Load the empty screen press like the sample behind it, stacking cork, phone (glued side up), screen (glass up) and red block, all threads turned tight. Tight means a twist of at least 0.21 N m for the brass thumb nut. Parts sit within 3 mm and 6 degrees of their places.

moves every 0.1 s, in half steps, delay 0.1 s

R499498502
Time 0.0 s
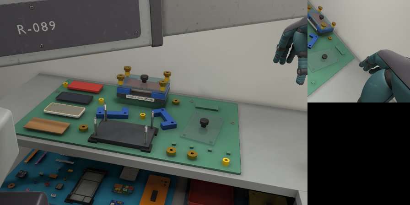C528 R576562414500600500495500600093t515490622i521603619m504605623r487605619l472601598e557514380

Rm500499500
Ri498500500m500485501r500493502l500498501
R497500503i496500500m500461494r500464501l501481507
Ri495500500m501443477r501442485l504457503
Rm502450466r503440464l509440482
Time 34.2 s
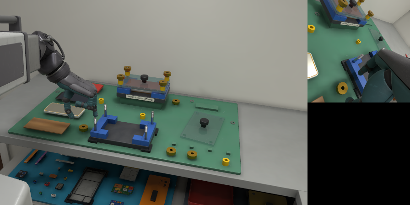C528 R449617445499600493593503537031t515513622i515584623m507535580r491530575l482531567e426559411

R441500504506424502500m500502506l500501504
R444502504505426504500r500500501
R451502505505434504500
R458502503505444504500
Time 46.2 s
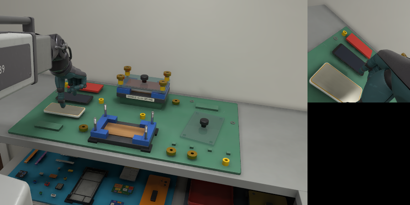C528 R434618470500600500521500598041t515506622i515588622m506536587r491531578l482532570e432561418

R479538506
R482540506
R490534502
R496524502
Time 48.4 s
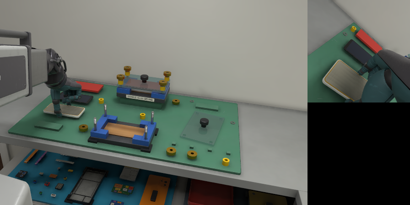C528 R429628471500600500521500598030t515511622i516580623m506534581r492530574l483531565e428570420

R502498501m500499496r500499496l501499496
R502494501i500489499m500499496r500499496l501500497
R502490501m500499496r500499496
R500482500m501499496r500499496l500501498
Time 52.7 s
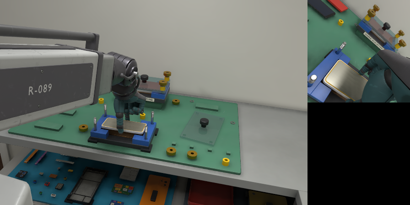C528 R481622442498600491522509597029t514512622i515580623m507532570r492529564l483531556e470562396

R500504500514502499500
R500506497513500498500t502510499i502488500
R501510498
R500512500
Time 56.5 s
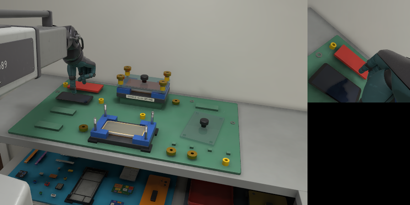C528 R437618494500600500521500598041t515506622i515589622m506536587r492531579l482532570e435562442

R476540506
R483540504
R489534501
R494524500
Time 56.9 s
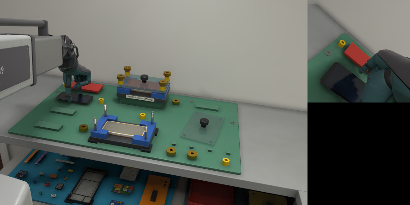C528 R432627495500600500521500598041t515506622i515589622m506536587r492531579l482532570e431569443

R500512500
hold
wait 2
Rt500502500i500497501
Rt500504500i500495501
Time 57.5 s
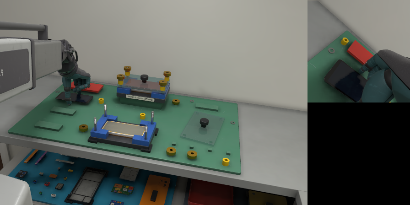C528 R432629495500600500521500598041t515506622i515588622m506536587r492531579l482532570e430572443

hold
Ri500494500
hold
Rt500501500i500496500
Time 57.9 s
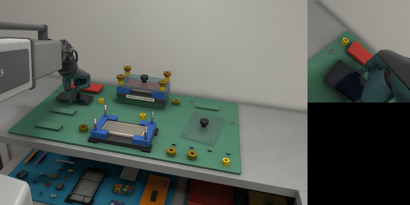C528 R432629495500600500521500598034t515510622i515582623m506536586r492531579l482532570e430572443

Rt500499500
Rt500505499i500494500m500499498r500499497l500500498
Rm500498496r500499496l501499497
Rt501508499i500492500m500498496r500499496l501499496
R502498501m500498496r500499496l501499496
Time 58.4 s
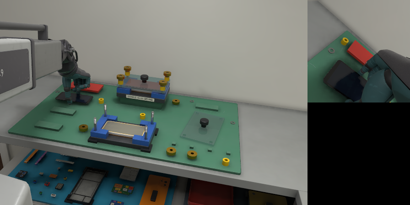C528 R432629495500600500521500598031t515511622i515580623m506535584r492531576l483531568e430572443

R502492501t500505500m500498496r500499496
R500484500i501491500m500499496r500499496l501500497
R500476500r500499496
R500476500m500500497r500499496l500500498
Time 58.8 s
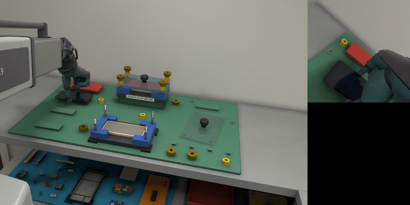C528 R432627495500600500521500598030t515511622i515579623m506533579r492530572l483531563e430570443

R502484501
R502492501
R502496501
Rm500500499r500501498
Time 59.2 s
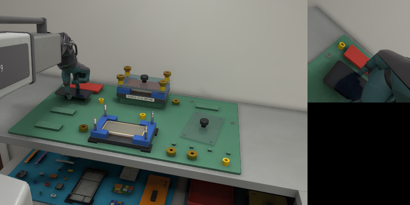C528 R432624495500600500521500598030t515511623i515579623m506533577r492529569l483530561e430567443

hold
hold
R518482482
R537464460
R557450440497500500500
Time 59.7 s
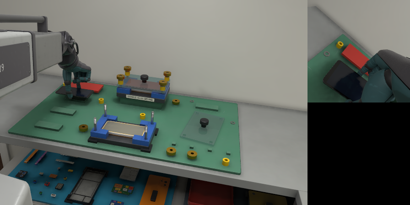C528 R434621492500600500521500598030t515510623i515579623m506533576r492530569l483530561e431566442

R567444431496500499500
R570442425496500499500
R570444425496502499500
R575454422496502499500
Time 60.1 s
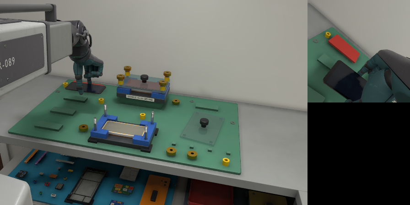C528 R448609477500600498521502598030t515510623i515579623m507533576r492530569l483530561e442555428

R576462421494500498500
R579476418493500499500
R580488416
R580498416494500498500
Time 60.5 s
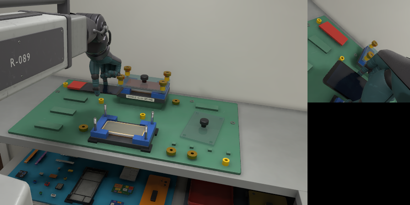C528 R464602460501600495522505597030t515510623i515579623m507533576r492530569l483530561e454547413

R579508418494500498500
R566534433496500499500
R547558451496500499500
R527568475
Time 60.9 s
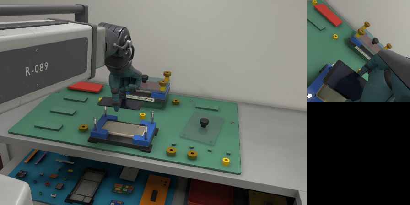C528 R479607444501600492522507597030t515510623i515579623m507533576r492530569l483530561e467549398

R508564494
R502550501
R500532503
R499514502
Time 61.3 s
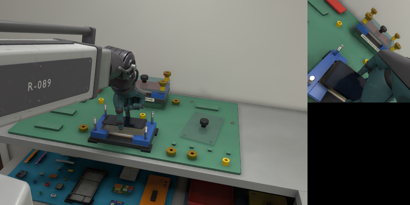C528 R481619442502600491522508597030t515510623i515579623m507533576r492530569l483530561e469559396

R499504502
hold
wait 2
R500504503
R502510504
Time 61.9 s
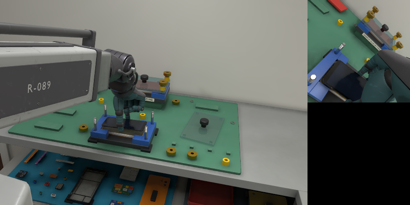C528 R481620442502600491522508597030t515510623i515579623m507533576r492530569l483530561e469560396

R502512504
R502510501
R499506502
R496504502
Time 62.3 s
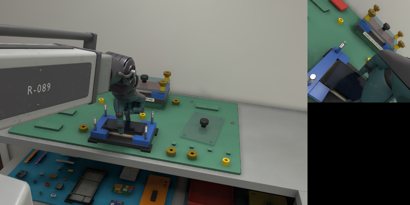C528 R481622442502600491522508597030t515510623i515579623m507533576r492530569l483530561e469562396

R497502503502500504500
R500504503502500507500
R503504503t499506499r500500498
R502502504502500501500
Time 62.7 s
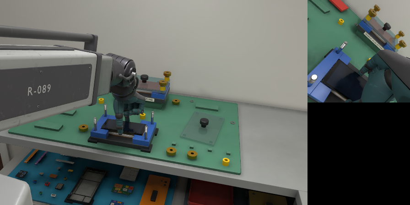C528 R481622442500600492522508597030t515510623i515579623m507533576r492530569l483530561e470563396

R500502503508500499500
R501502498515500497500
R501504498513500498500
hold
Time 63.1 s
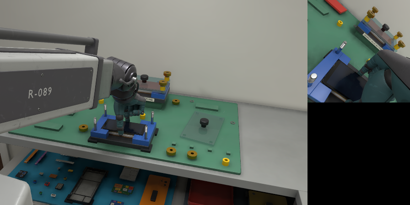C528 R481623442500600498522502598030t515511622i515579623m507533576r492530568l483530561e470564394

hold
hold
R500502500t500504500i500495500r500500499
R500504500t500501500i500499500r500500499
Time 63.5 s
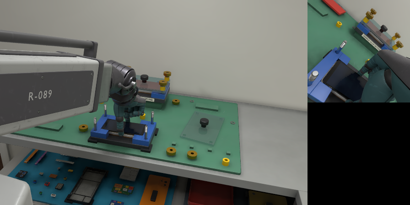C528 R481623442500600500522500598030t514511622i515579623m507533576r492530568l483530561e470565393

Rt500499500i500501500r499500500
R500500503r499500500
Rt500499500i500501500r500500499
Rt500499500i500501500r500500499
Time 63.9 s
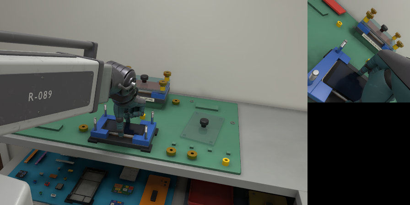C528 R481624442500600500522500598032t514509623i515581623m506533576r492530568l482530561e470565393

Rt500495500i500504500
R499496504i500506499m500501503r500500503l500500502
R493476518t501498499m500502508r499501504
R483456535i500504499m500503508r499502505l501500505
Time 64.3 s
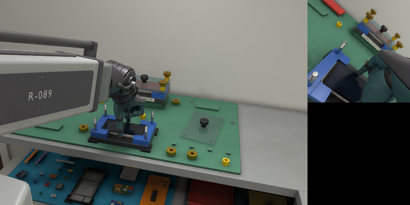C528 R481623443500600500522500598040t514505623i515586623m507533578r492530570l482530562e470565393

R469440560m500502507r499502504l501500505
R458430583r500501503
R452432599m500501502r500500502
R450444604l500501502
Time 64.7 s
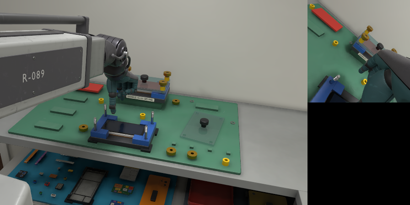C528 R474609457500600500522500598041t515506622i515589622m507535586r491532575l483530567e465556403

R444466610r500500501
R442490614r500500502l500501502
R442512616l500501502
R443528615
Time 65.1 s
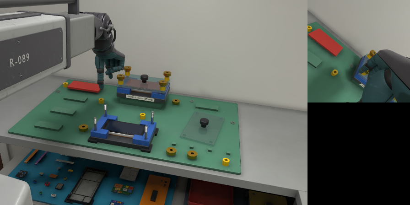C528 R461604480500600499522501598042t515506622i515589622m507536586r491532578l482531569e456549425

R446538612
R447542607l500501501
R451540597
R457538584l500501501
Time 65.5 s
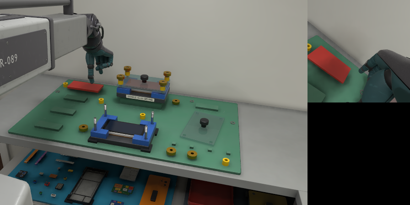C528 R450611504500600499522501598042t515506622i515589622m507536586r491532578l482532570e447556449

R465532568
R476528553
R484522534
R491518519
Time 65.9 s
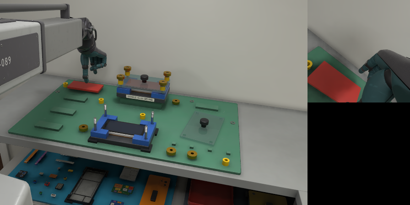C528 R443618517500600499522501598042t515506622i515589622m507536586r491532579l482532570e440562464

R499510507
R502504501
hold
hold
R484514494
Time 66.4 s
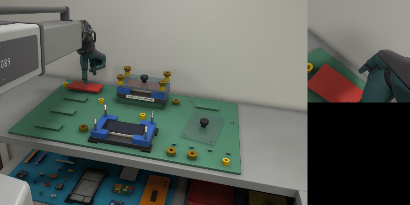C528 R442620519500600500522500598042t515506622i515589622m507536586r491532579l482532570e439564466

R471528491500498500500
R475534492
R489528498
R496518499
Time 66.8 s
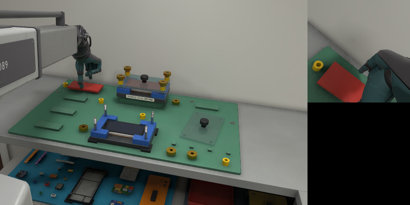C528 R438624517500600500521500598042t515506622i515589622m507536586r491532579l482532570e436568465

hold
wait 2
R502500501
hold
R502502501
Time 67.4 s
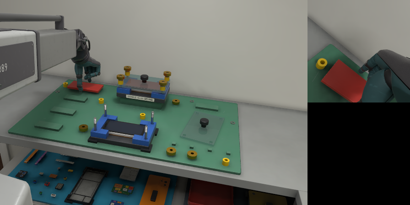C528 R437627517500600500521500598042t515506622i515589622m507536586r491532579l482532570e435570465

hold
R500502500
R500502500
hold
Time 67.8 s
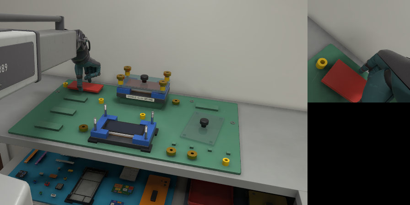C528 R437627517500600500521500598042t515506622i515589622m507536586r491532579l482532570e435571465

R502502501
hold
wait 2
Rt500502500i500497500
Rt500504500i500495500
